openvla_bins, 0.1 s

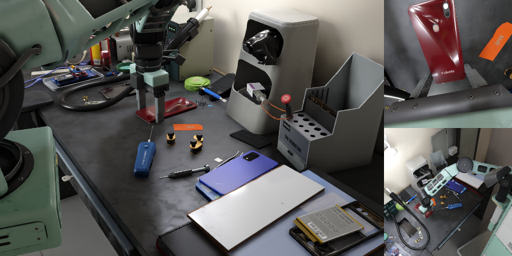R -109 -43 1090, 0 88 48, 61 38 -70, 76. Camera 493, 0 -88 -47

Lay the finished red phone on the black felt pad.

128 127 128 128 128 128 168
